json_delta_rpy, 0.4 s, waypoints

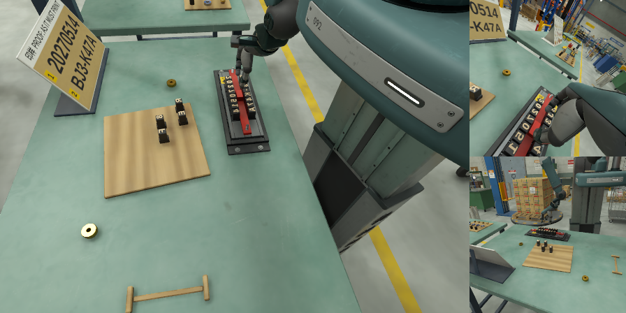R 88 -328 108, 21 0 -98, -27 -96 -5, 24, tips 14 20 124, 15 74 125, 6 43 73. Base. Camera 379 206 555, -29 -52 -80, -90 43 4

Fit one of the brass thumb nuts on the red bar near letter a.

{"arm": {"position": {"x": -0.3, "y": -0.1, "z": -0.1}, "rotation": {"roll": 0.3, "pitch": 0.2, "yaw": 0.1}, "thumb": {"thumb_x": 0.1, "thumb_y": -0.2, "thumb_z": 0.0}, "index": {"index_x": -0.1, "index_y": -0.8, "index_z": 0.0}, "middle": {"middle_x": -0.1, "middle_y": 0.1, "middle_z": -0.2}}, "base": {"forward": -58.9, "left": -3.5, "turn_left": 6.8}}
